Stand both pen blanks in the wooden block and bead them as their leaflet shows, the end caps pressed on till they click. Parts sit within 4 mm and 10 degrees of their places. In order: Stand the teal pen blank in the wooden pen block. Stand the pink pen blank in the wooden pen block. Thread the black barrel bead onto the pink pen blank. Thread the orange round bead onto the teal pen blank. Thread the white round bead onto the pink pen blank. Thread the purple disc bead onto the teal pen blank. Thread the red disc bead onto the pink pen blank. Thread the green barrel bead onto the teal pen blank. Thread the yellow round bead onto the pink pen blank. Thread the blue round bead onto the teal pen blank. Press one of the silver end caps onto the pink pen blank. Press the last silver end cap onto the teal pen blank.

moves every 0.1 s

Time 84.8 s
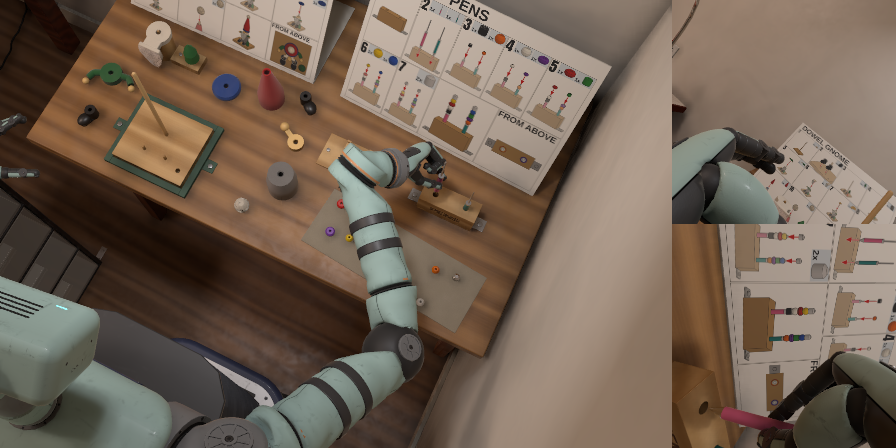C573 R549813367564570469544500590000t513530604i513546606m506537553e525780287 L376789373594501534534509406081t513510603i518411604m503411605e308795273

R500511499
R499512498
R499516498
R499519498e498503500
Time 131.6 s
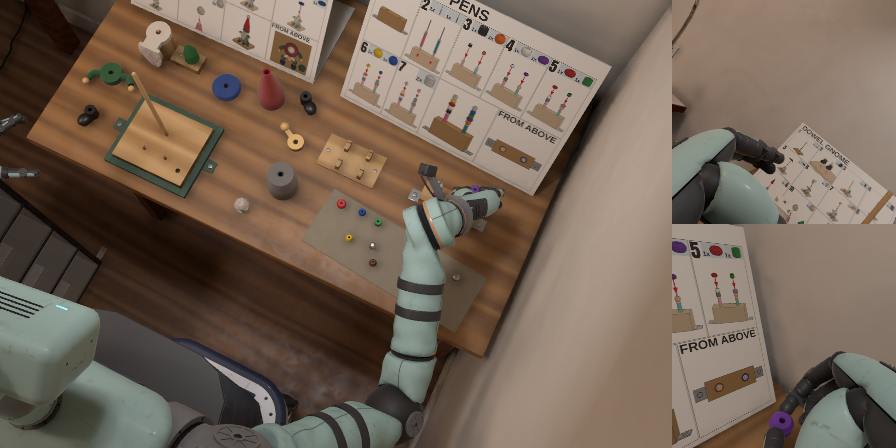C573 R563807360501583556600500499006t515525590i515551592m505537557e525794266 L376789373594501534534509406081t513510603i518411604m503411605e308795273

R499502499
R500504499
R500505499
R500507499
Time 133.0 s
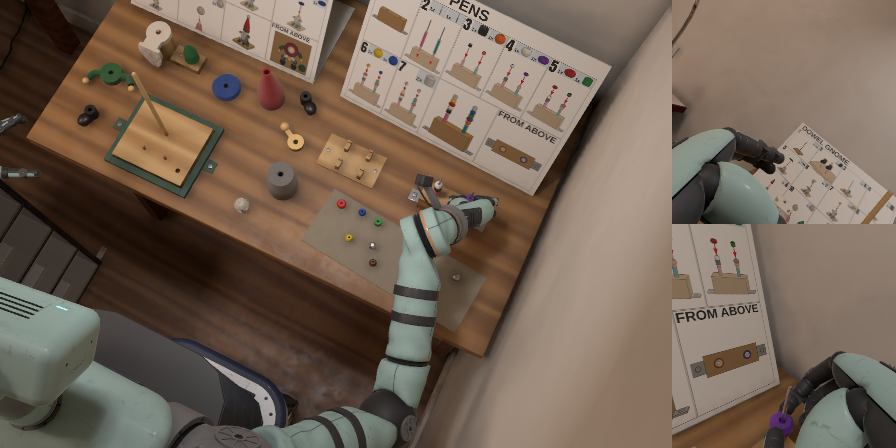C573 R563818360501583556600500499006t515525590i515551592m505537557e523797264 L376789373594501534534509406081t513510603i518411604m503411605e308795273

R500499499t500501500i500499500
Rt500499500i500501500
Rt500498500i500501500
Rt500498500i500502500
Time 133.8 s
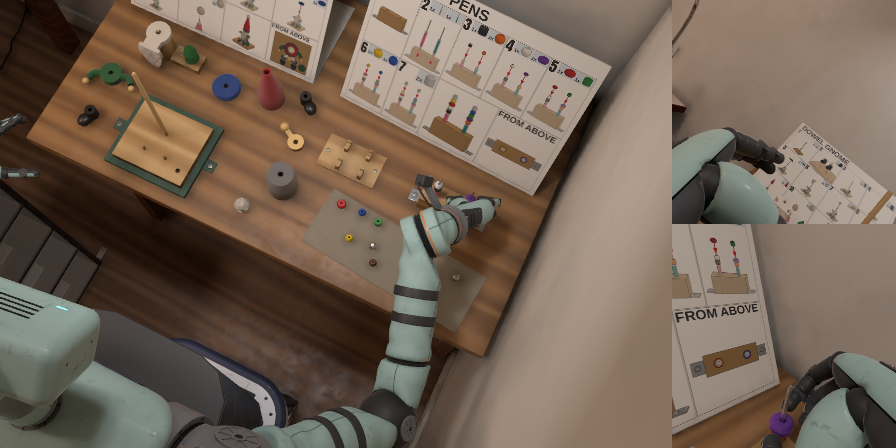C573 R563818360501583556600500499015t514519591i514557591m505537558e523797264 L376789373594501534534509406081t513510603i518411604m503411605e308795273

Rm500500504
R500498498m500500503
R499497492
R498497486e503501487
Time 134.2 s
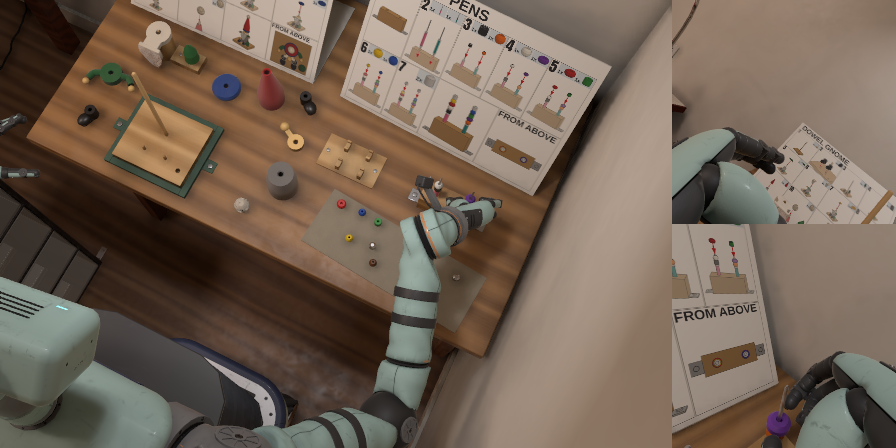C573 R563818359501583556600500499015t514519591i514559591m505536562e523798262 L376789373594501534534509406081t513510603i518411604m503411605e308795273

R494499482500498500500e503502481
R487500482500495500500e501504478
R474504488500491500500
R463509495500486500500
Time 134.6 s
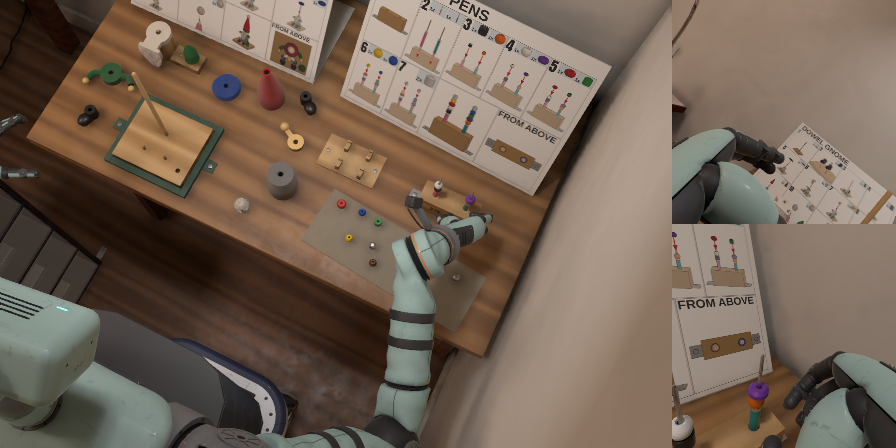C573 R557819352497583556600499507015t514519591i514559591m505536562e523800253 L376789373594501534534509406081t513510603i518411604m503411605e308795273

R457511500501484501500
R455511503501483501500
R455511505500482501500e498502491
R456511507501482501500e500500495
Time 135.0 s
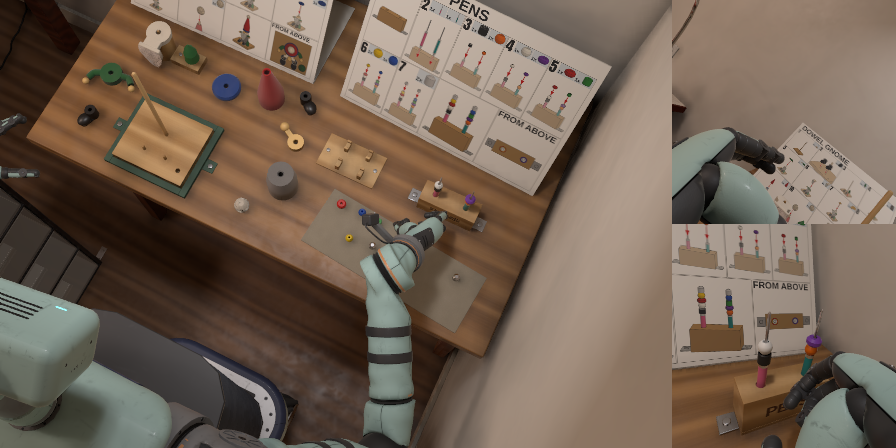C573 R537824353482582554595500531015t514519591i514559591m505536562e521802248 L376789373594501534534509406081t513510603i518411604m503411605e308795273

R457512509501482501500
R458512511500482500500
R461510513501482500500
R465509513501484501500
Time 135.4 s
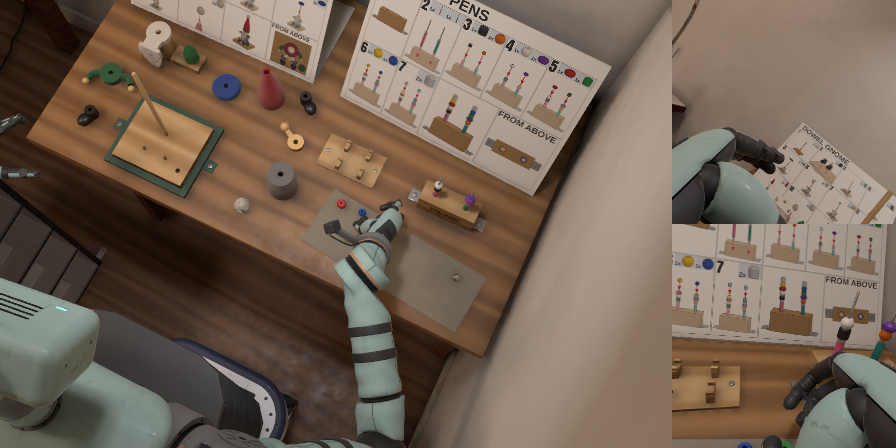C573 R518830357469582548583499555015t514519591i514559591m505536562e520803249 L376789373594501534534509406081t513510603i518411604m503411605e308795273

R474507510500488501500
R484503506500492501500
R493501502
hold
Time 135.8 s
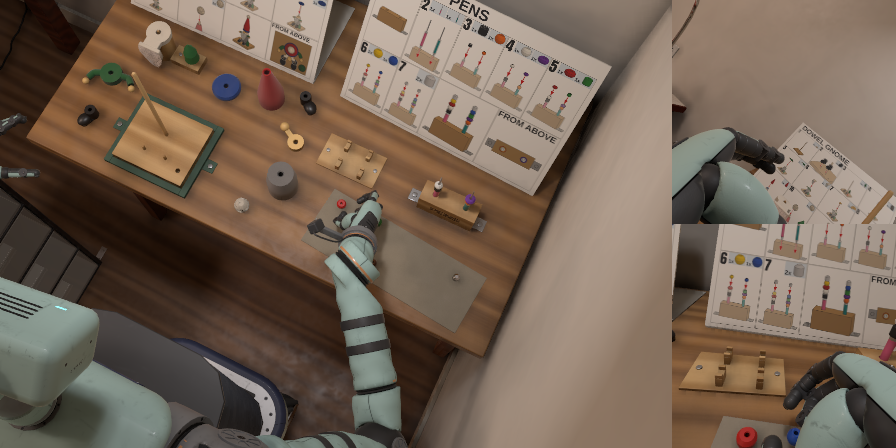C573 R510832361462581544576500565015t514519591i514559591m505536562e519803252 L376789373594501534534509406081t513510603i518411604m503411605e308795273

R500498499
hold
R500499500
R497503502
R494507505
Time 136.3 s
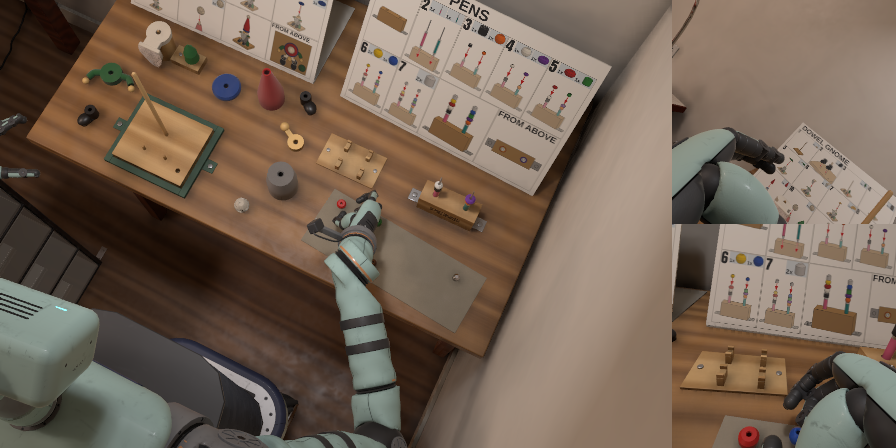C573 R510833361462581544576500565015t514519591i514559591m505536562e519804253 L376789373594501534534509406081t513510603i518411604m503411605e308795273

R492512509
R491516510
R493515507
R496510504
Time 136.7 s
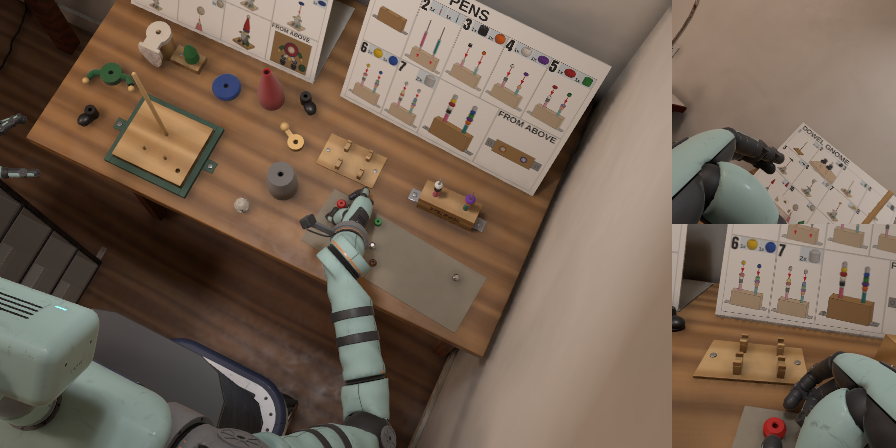C573 R506840365462581544576501565015t514519591i514559591m505536562e515806256 L376789373594501534534509406081t513510603i518411604m503411605e308795273

R498505501
hold
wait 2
Rt500503500i500498500
Rt501505500i501495500
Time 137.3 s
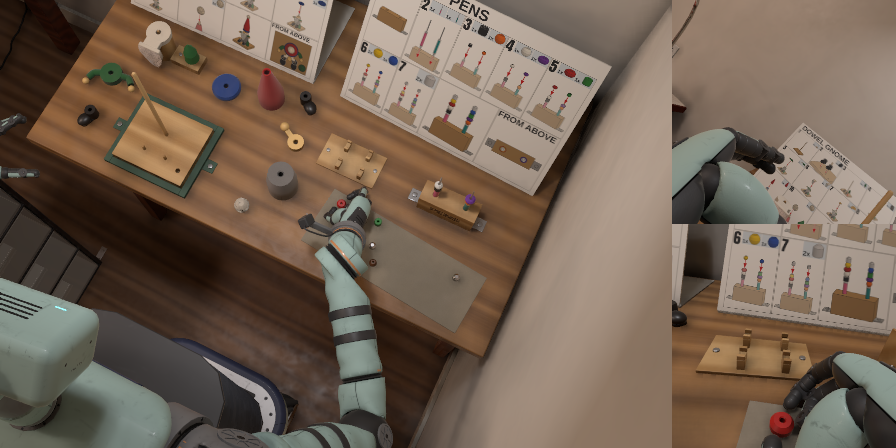C573 R506841366462581544576500565015t514520590i514558591m505536562e514807257 L376789373594501534534509406081t513510603i518411604m503411605e308795273

hold
Ri500495500
Rt500502500i500495500
hold
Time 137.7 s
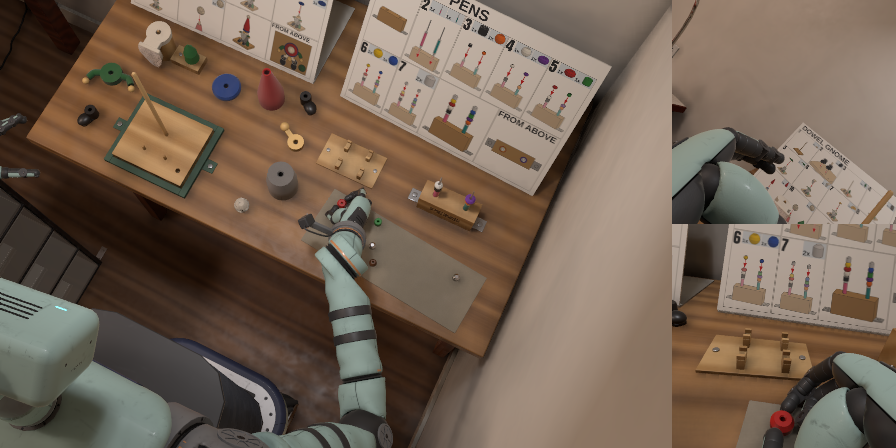C573 R506841366462581544576500565008t515524591i515553591m505536562e514807257 L376789373594501534534509406081t513510603i518411604m503411605e308795273

Rt499499500i500499500
Rt500501498i501498498m500500498
R500497499m500500497
R500490499t500503499i500498499e505497500
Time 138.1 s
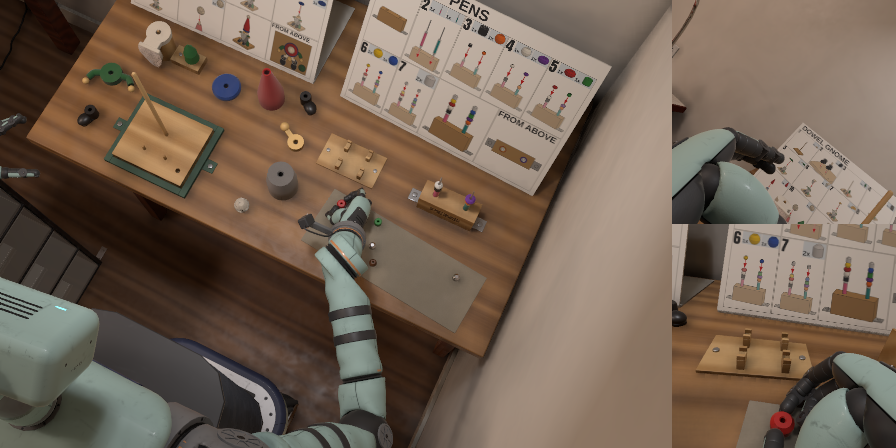C573 R506841366462581544576500565007t515524590i515551591m505536560e514807257 L376789373594501534534509406081t513510603i518411604m503411605e308795273

R502483499500501500500t500502500m500500497e506496501
R508478498500506500500e501499501
R514476498501512500500e496502501
R518479497501516500500e493504503
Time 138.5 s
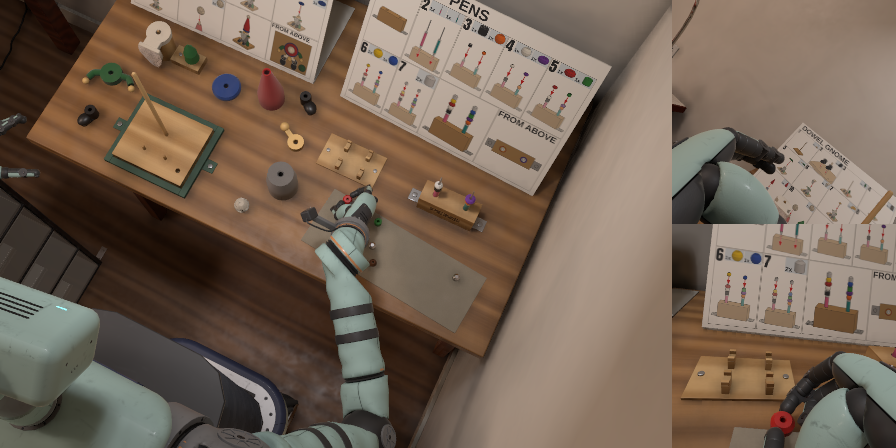C573 R510833365466581548582500558007t515525590i515552591m505537558e515806257 L376789373594501534534509406081t513510603i518411604m503411605e308795273

R521481496500518500500
R522482497500519500500t500502499i500497499
R522482497500520500500m500500499
R522482497500520499500t501503499i501496499
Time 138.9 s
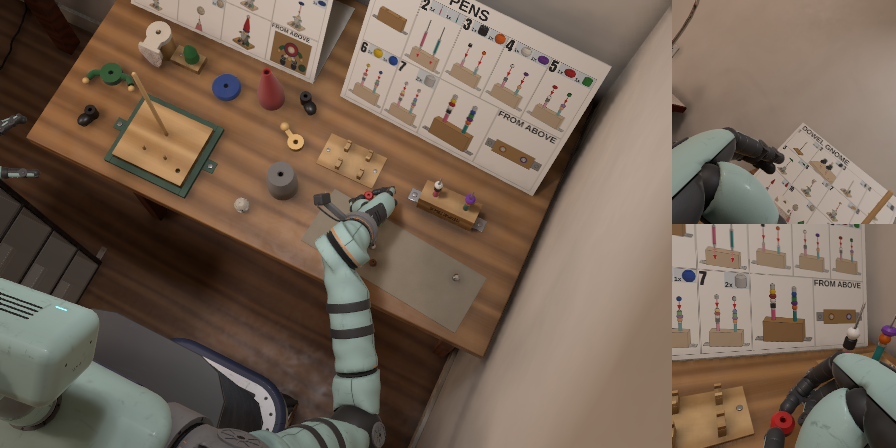C573 R520825364480581555594501533006t515525590i515552591m505536557e510808260 L376789373594501534534509406081t513510603i518411604m503411605e308795273

R522482497500520499500m500501498
R522482497500520500500e489501518
R522482497500520500500t500504499i500496499m500501498e490499519
R522482497500520499500e490498521
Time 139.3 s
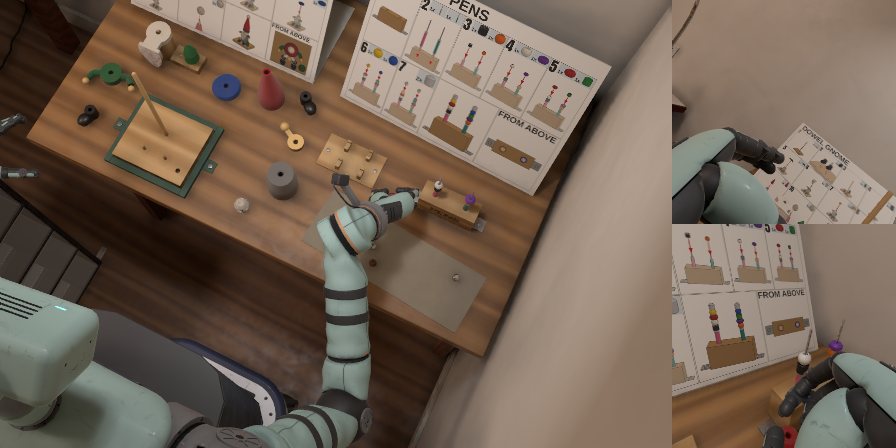C573 R530818364497581559600501504004t515527590i516549591m505537555e505809267 L376789373594501534534509406081t513510603i518411604m503411605e308795273

R522483497499520499500i500497499
R522482498500520500500t500502500
R517485498500516500500t499502501i500497501m500499508
R508492499t499503501i500497502
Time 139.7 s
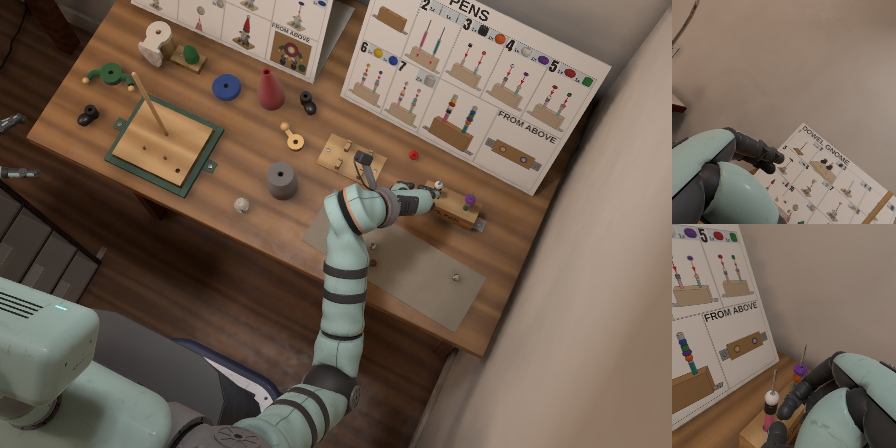C573 R540811363513581557597501477000t515529590i516546590m506537556e501807276 L376789373594501534534509406081t513510603i518411604m503411605e308795273

R502497499500502499500t499504501
Rt500504500i500497500
R500499499500500500500t500504500
Rt500504500
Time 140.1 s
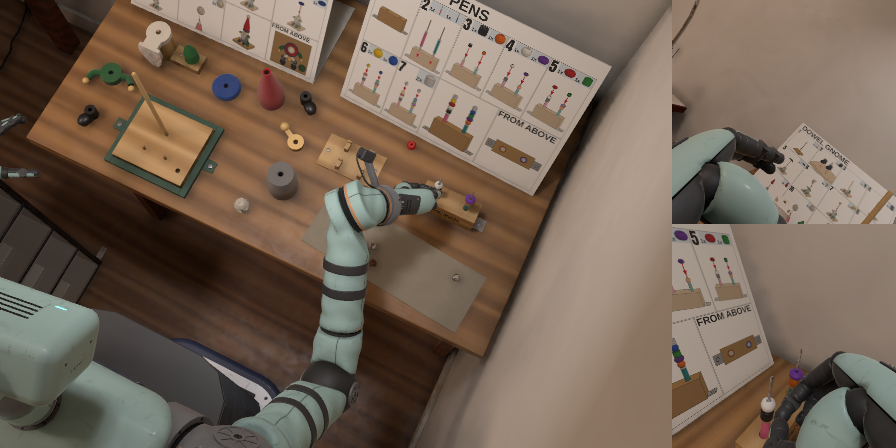C573 R540811363514581557597501475000t514533590i516543592m506537562e501807277 L376789373594501534534509406081t513510603i518411604m503411605e308795273

R500498499t500501499i500498499
Rt501501498i501497498m500500498
R500494500t500499499i500499499m500500499
R500488502t500494501i499507500
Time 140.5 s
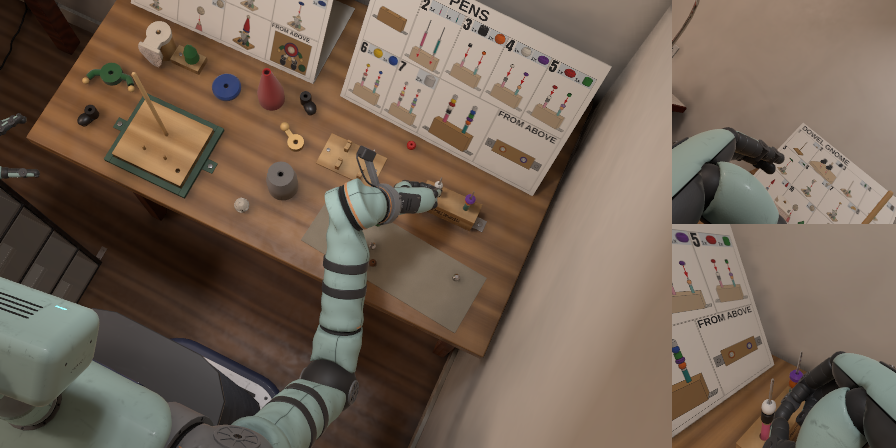C573 R540809363514581557597501475000t514533590i516543591m506537561e501807277 L376789373594501534534509406081t513510603i518411604m503411605e308795273

R500476506501499500500t500488502i498514500m500500501
R500465509501498500500t500488501i498515500
R500466512500498500500e504485521
R500475515500497500500t500496499
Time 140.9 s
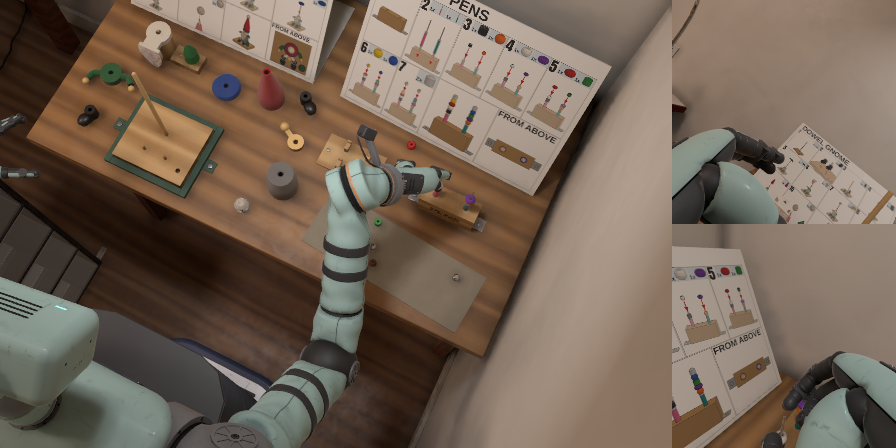C573 R540796368512581557597501478014t514521591i514558592m506537562e501802285 L376789373594501534534509406081t513510603i518411604m503411605e308795273

R501494518501496500500
R501515519501496499500
R501531518501495499500
R501540518502495500500
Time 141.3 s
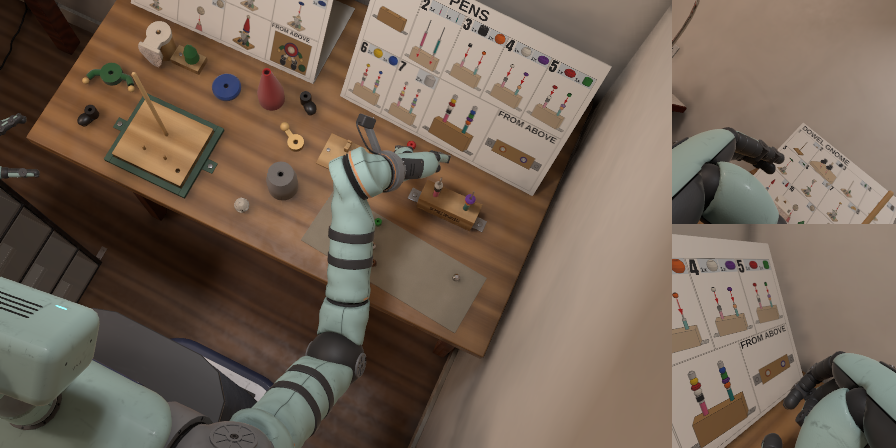C573 R540805377509580559599500484015t514520590i514559592m506537562e504800287 L376789373594501534534509406081t513510603i518411604m503411605e308795273

R501544518502495500500e508499494
R501545518502494500500e508497497
R500544517502494500500e504496501
R500542515501495500500e501495505
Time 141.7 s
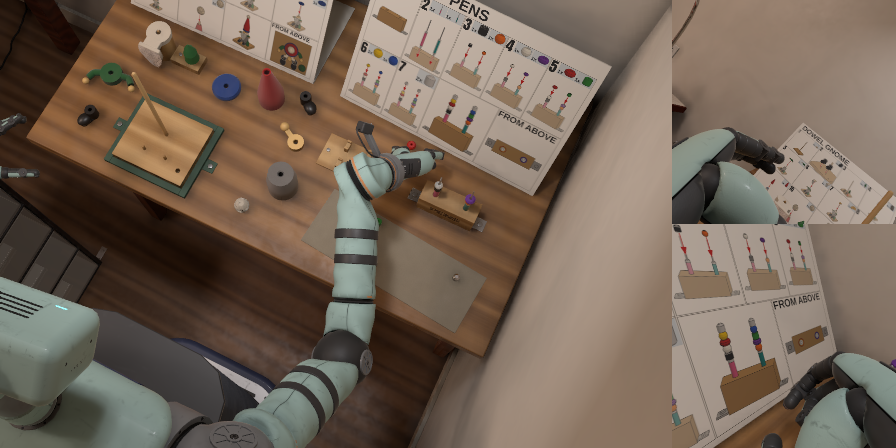C573 R540825386505579561600500492015t514520590i514559592m506537562e506798287 L376789373594501534534509406081t513510603i518411604m503411605e308795273

R500533511501496500500
R500521507
R500510503501499500500
R500503500
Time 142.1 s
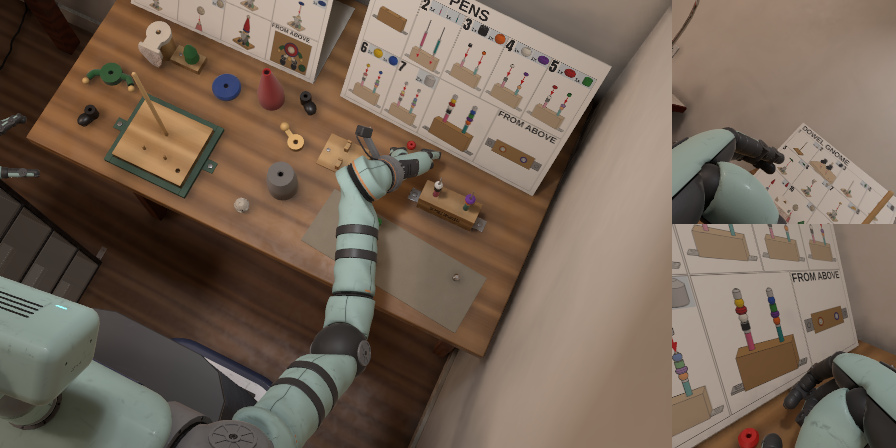C573 R540833389503579562600500495015t514520590i514559592m506537562e505797289 L376789373594501534534509406081t513510603i518411604m503411605e308795273

hold
hold
R501503503
R501507508
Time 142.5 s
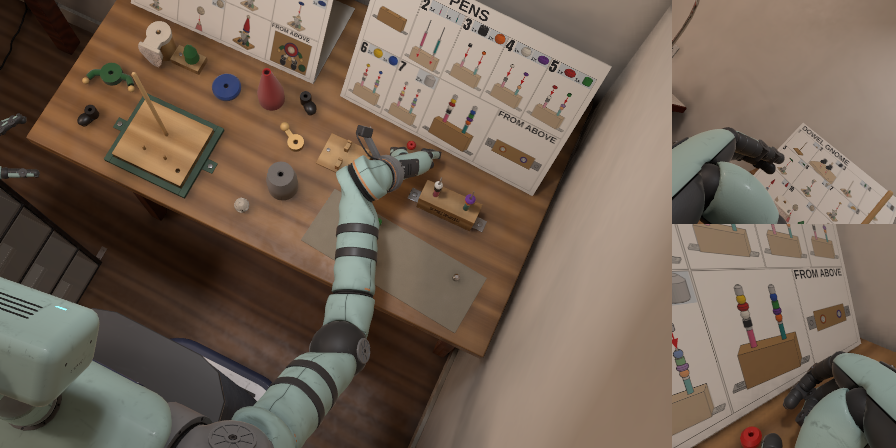C573 R540835390503579562600500495015t514520590i514559592m506537562e505796290 L376789373594501534534509406081t513510603i518411604m503411605e308794273

R500512512
R500516513
R500514510
R501509505
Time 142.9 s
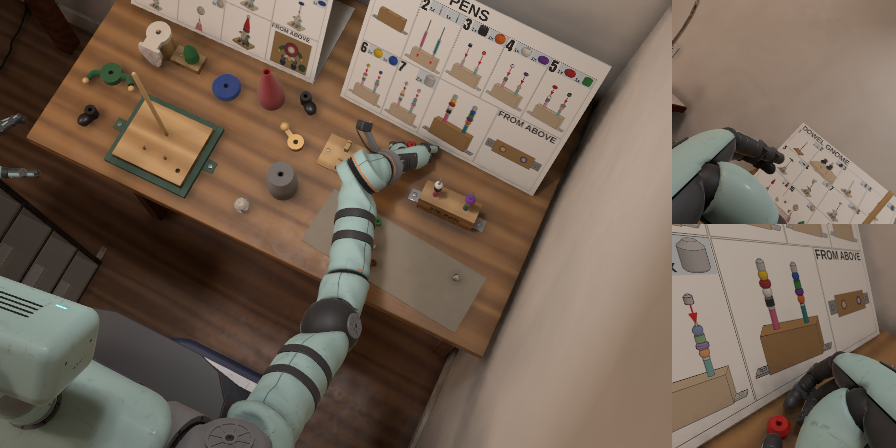C573 R540841396503579562600500495015t514520590i514559592m506537562e502791298 L376789374594501534534509406081t513510603i518411604m503411605e308795273

R500504501
hold
hold
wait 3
Rt500505500i500495500
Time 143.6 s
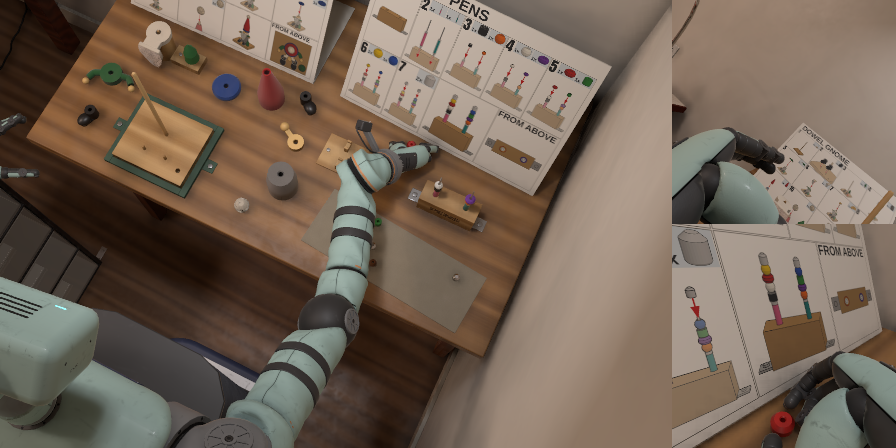C573 R540842396503579562600500495015t514520590i514559591m506537562e501790299 L376789373594501534534509406081t513510603i518411604m503411605e308794273

hold
hold
Ri501495500
Ri501495500
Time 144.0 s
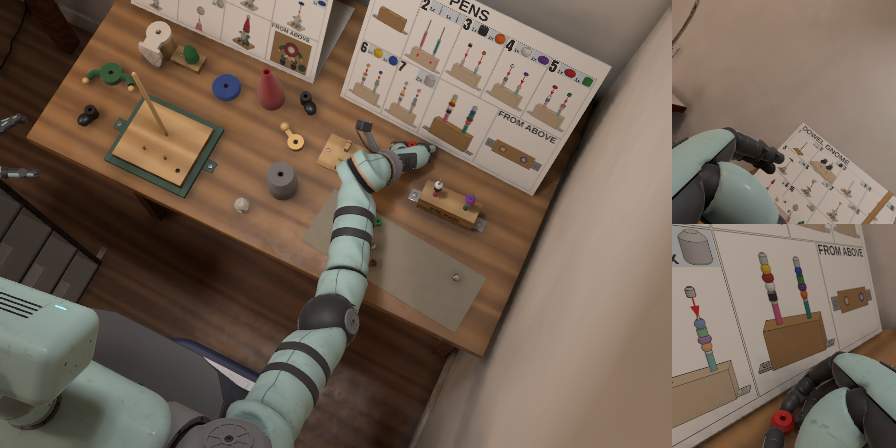C573 R540842396503579562600500495007t515525590i515553591m506537562e501790299 L376789373594501534534509406081t513510603i518411604m503411605e308795273

Rt500501500
Rt500498500i500500499
Rt500501499i500498499m500500499
R500495498i500499499m500500497
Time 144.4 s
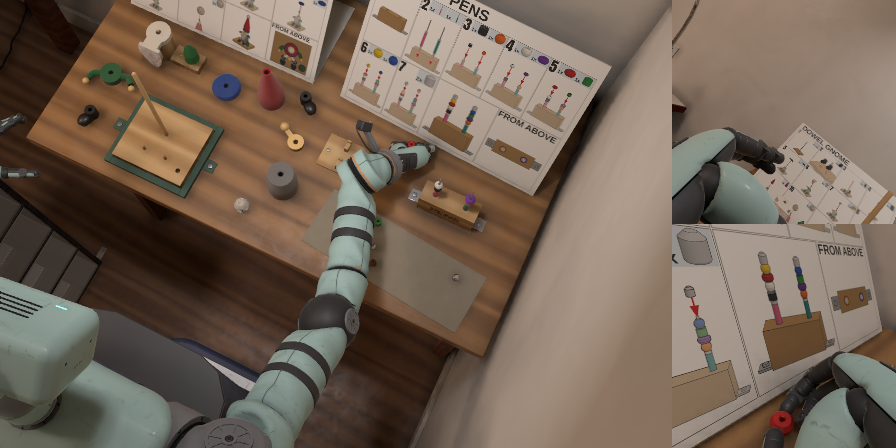C573 R540842396503579562600500495007t515524590i515551591m506537562e501790299 L376789373594501534534509406081t513510603i518411604m503411605e308795273

R500488498
R501476499t500502500i500498500m500500497
R501463498m500500498
R501455493500502500500e510503490
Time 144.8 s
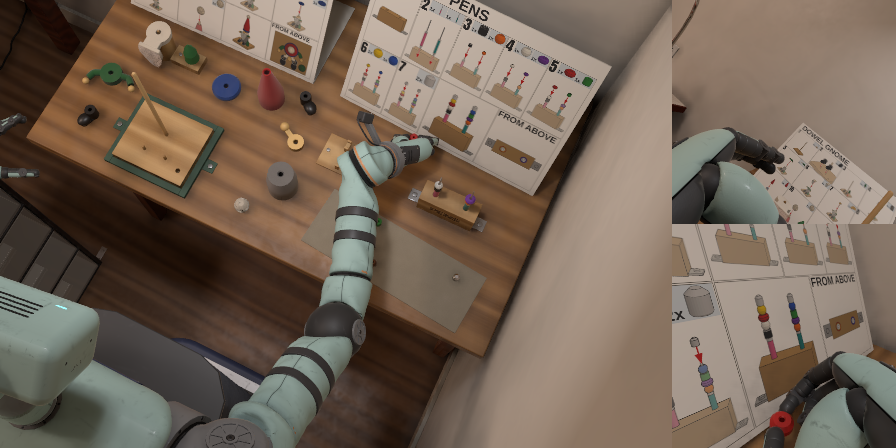C573 R541830395503579562600500494006t515525590i515551592m506537558e503791296 L376789373594501534534509406081t513510603i518411604m503411605e308794273

R502453487500505500500t500502499i501497499e508504491
R503454480500508500500t500503499m500500499e503506492
R505457473500511500500t500504499i500497499e499508492
R506461466500514500500i500496499m500500498
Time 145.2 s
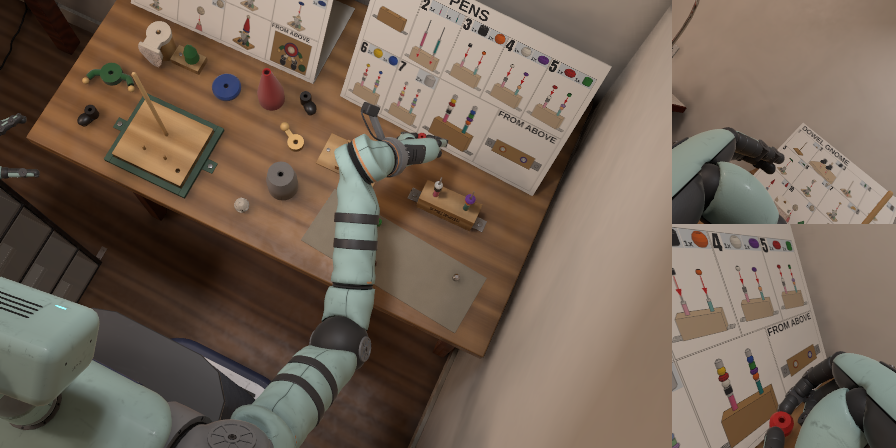C573 R543811385511579561598500481006t515525590i515551592m506537557e505794292 L376789373594501534534509406081t513510603i518411604m503411605e308794273

R507466462500516500500i500496498
R508476459500516499500t501504498m500500498
R509489456499516499500i501496498m500501498
R508500462499513500500
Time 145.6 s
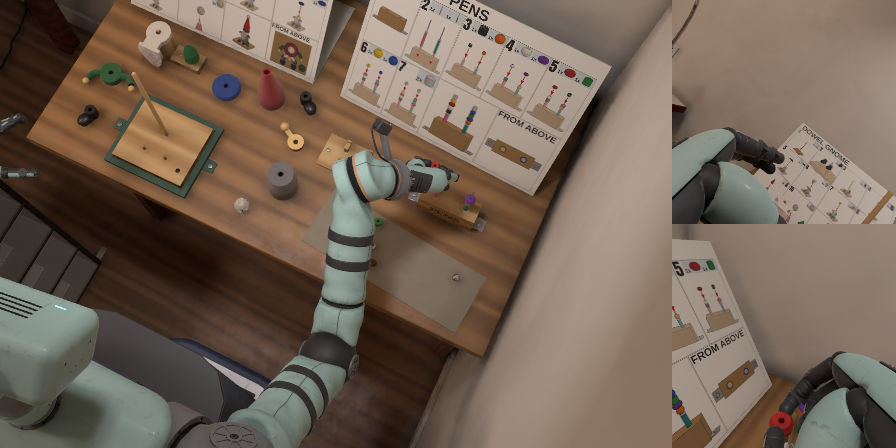C573 R547803367525579557591500460005t515526590i515550591m506537555e501801287 L376789373594501534534509406081t513510603i518411604m503411605e308794273

R505506475500508500500e497510489
R503506487500504500500
R501503495499502500500
Rt500502499i500498499m500499501
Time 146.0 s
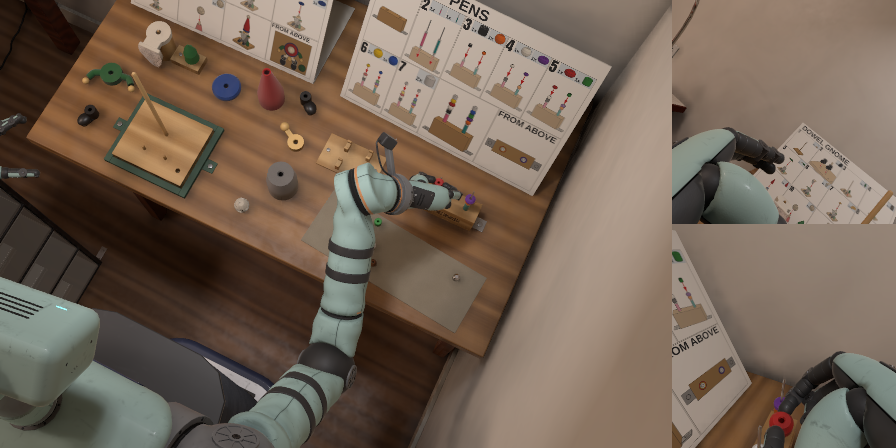C573 R548805362528579555589500455006t515526590i515550591m506538554e500804284 L376789373594501534534509406081t513510603i518411604m503411605e308795273

Rm500499502
hold
R501499501
R504500505
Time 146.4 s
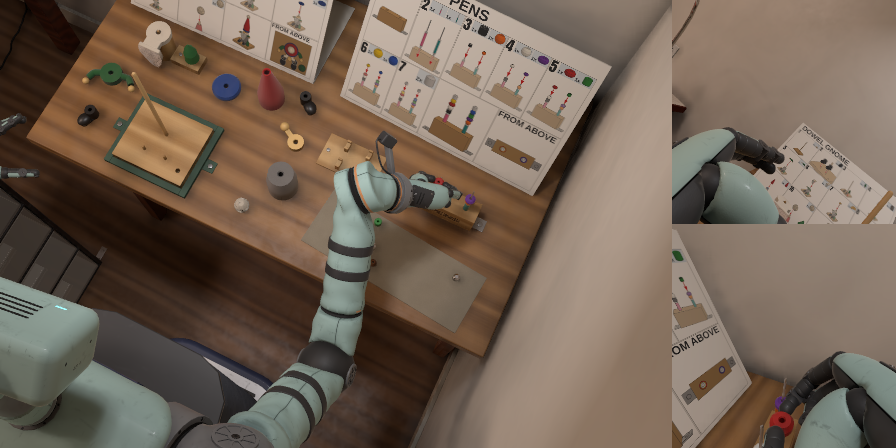C573 R548805363528579554589500454005t515525590i515551592m506537556e500804284 L376789373594501534534509406081t513510603i518411604m503411605e308795273

R505500507
R504500507
R503501504
R501501501
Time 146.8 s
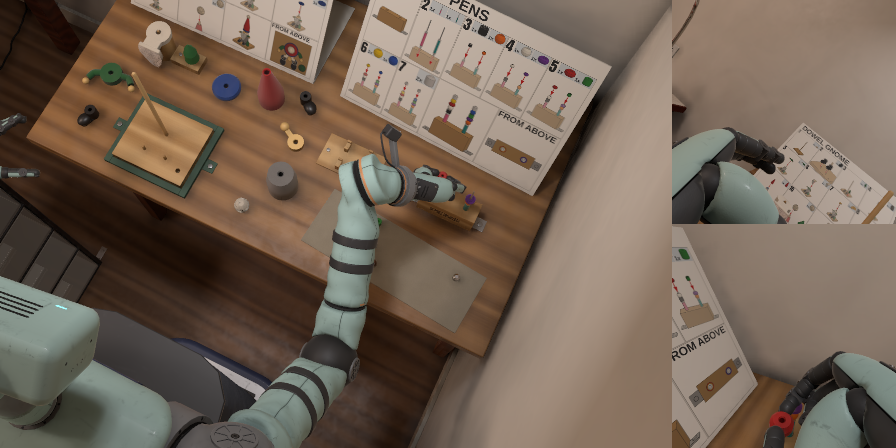C573 R550806366528579554589500454005t515525590i515551592m506537556e501802286 L376789373594501534534509406081t513510603i518411604m503411605e308795273

R500502499
R500503499
R500504499
R500505499
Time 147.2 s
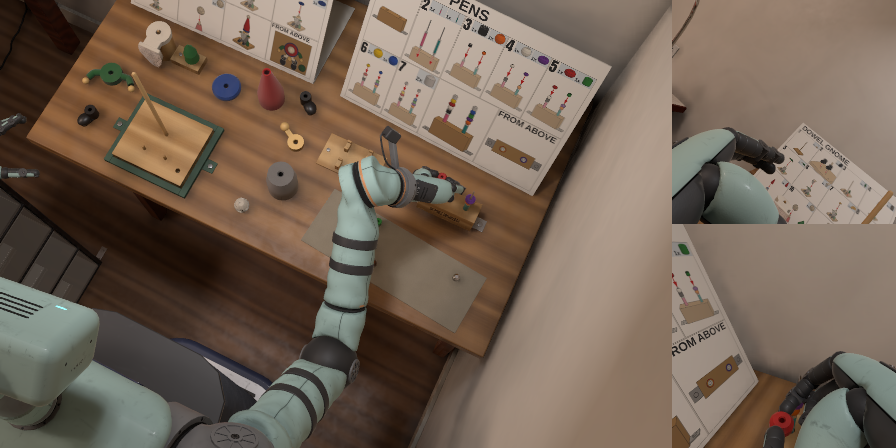C573 R550808366528579555589500454005t515525590i515551592m506537556e501802286 L376789373594501534534509406081t513510603i518411604m503411605e308795273

R500508499
R500511499
R500511499
R500509499
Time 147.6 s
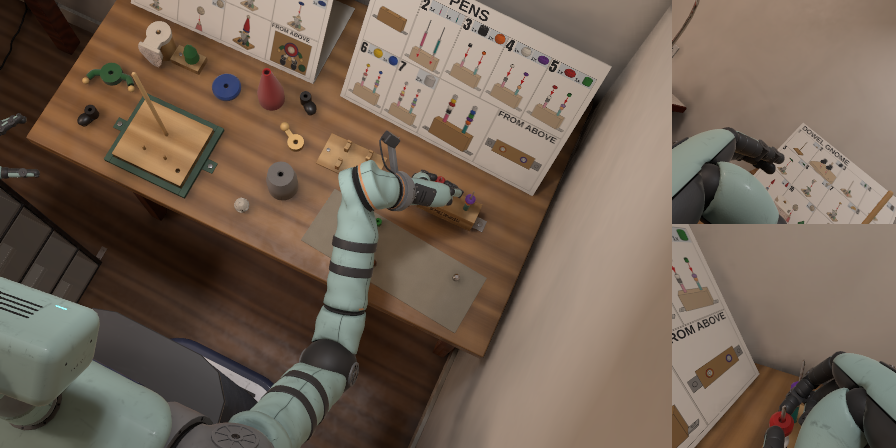C573 R550813366528579554589500454005t515525590i515551592m506537556e501803284 L376789373594501534534509406081t513510603i518411604m503411605e308795273

R500505499
hold
hold
hold
Rt500501500i500498500
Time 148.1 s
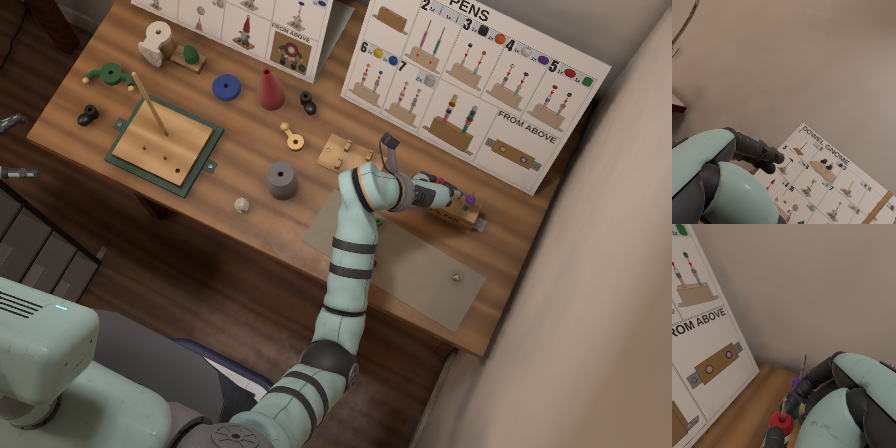C573 R550815366528579555589500454006t515525590i515551592m506537556e501803284 L376789373594501534534509406081t513510603i518411604m503411605e308795273

Rt501500500i500499500
Rt500499500i500501500
Rt500498500i500502500
Rt499497500i500503499
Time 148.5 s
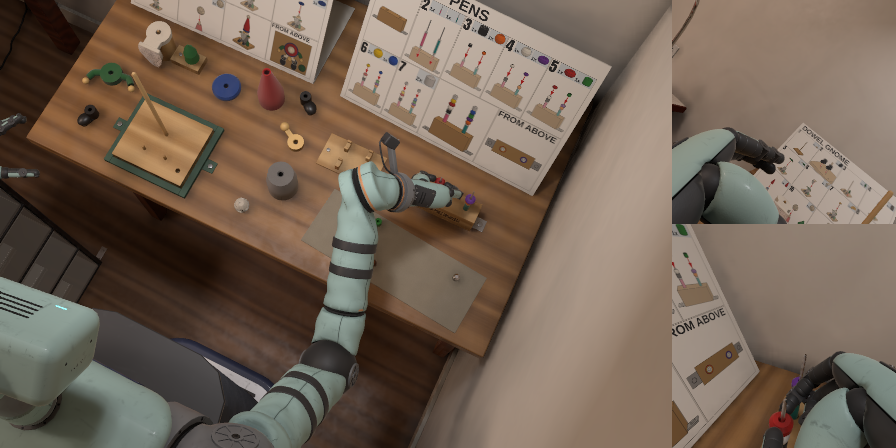C573 R550815366528579555589500454008t515524590i515552592m506537556e501803284 L376789373594501534534509406081t513510603i518411604m503411605e308795273

Rt499497500i499503499
Rt499496500i499506500m500500502
Rt499498500m500500504
Rm500500505
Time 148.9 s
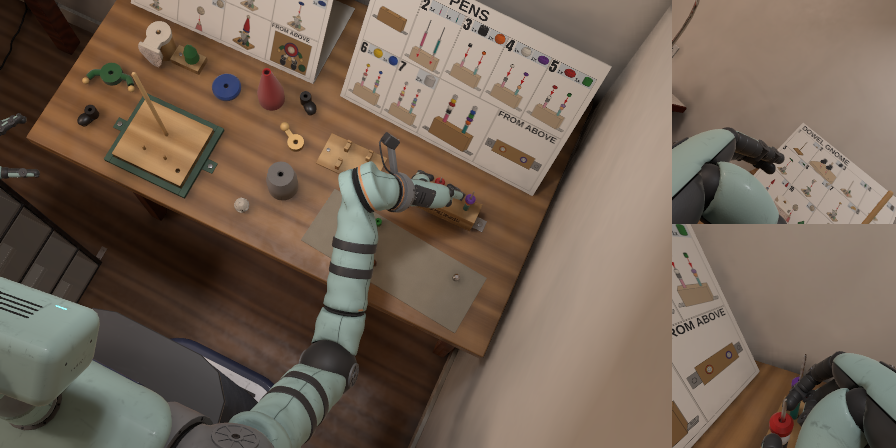C573 R550815366528579555589500454014t514520590i514558592m506537559e501803284 L376789373594501534534509406081t513510603i518411604m503411605e308795273

hold
R499498496
R496497490m500500501e501504492
R491499485500498500500
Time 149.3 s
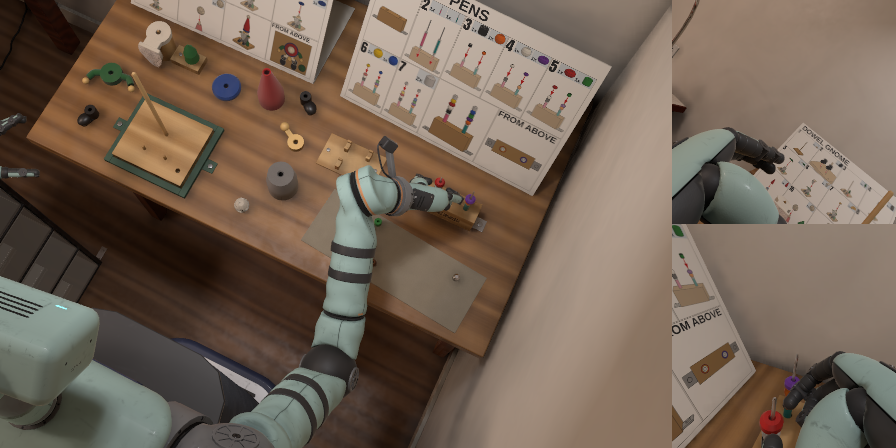C573 R549814364528579555589500455015t514520590i514559592m506537562e501804282 L376789373594501534534509406081t513510603i518411604m503411605e308795273

R487502481500496500500
R483507481500492500500
R481512486499487500500
R480515489498485500500
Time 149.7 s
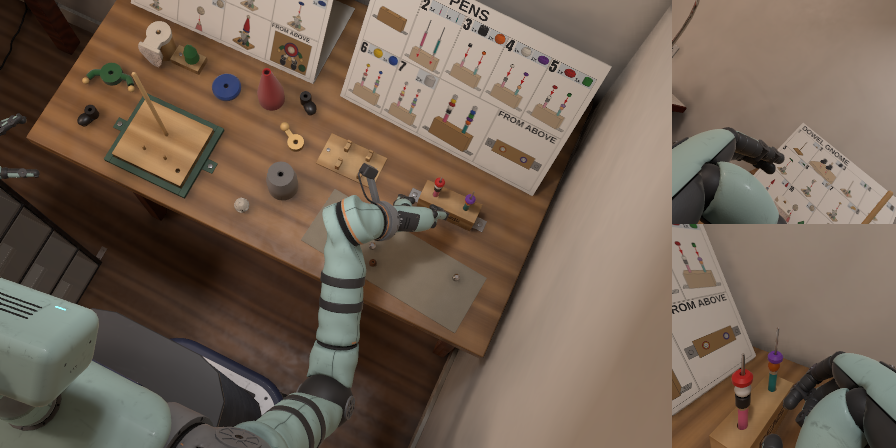C573 R541818357520579558595499469015t514520590i514559592m506537562e499810272 L376789373594501534534509406081t513510603i518411604m503411605e308794273

R479517490498484501500
R479518490499483501500e510505468
R479517490499482501500
R480517490499483501500
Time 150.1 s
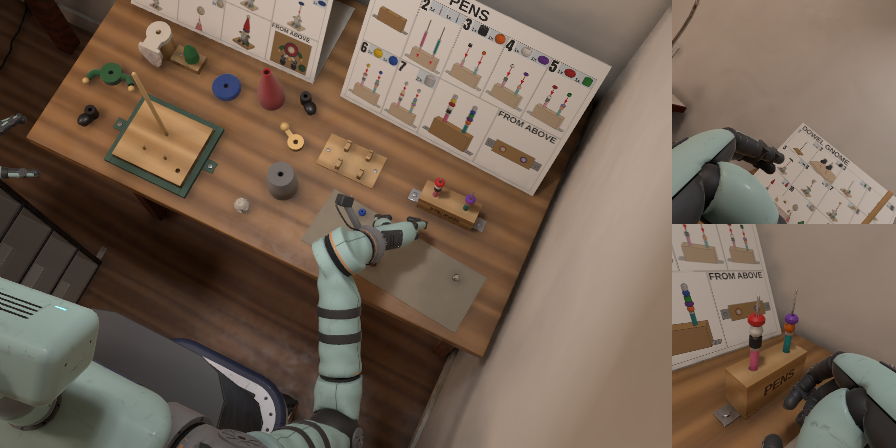C573 R531827353504581559600499494015t514520590i514559592m506537562e502813258 L376789373594501534534509406081t513510603i518411604m503411605e308795273

R481516491499484501500
R484512492499487501500
R489508494499491501500
R494504496500495500500
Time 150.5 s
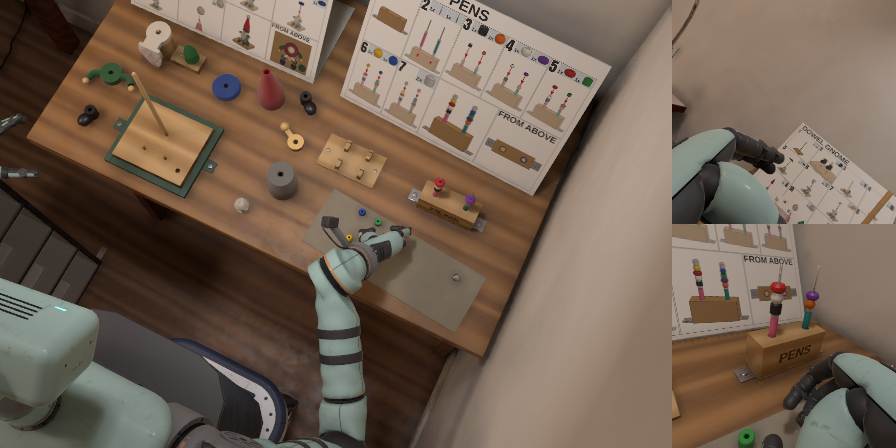C573 R524832350494582557599500511015t514520590i514559592m506537562e505813250 L376789373594501534534509406081t513510603i518411604m503411605e308795273

hold
hold
hold
R500502503t500502499i500498499
R500507508t501504499i501496498m500500498
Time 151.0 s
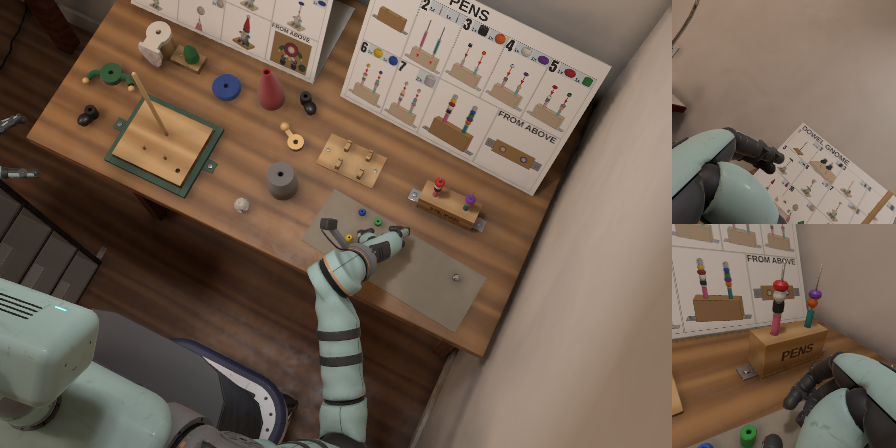C573 R524833350494582558599500511014t514520590i514558592m506537562e505813249 L376789373594501534534509406081t513510603i518411604m503411605e308795273

R499513512t500501500i500498500m500500501e502498510
R498517513i500500501
R499514510
R499509505i500501500
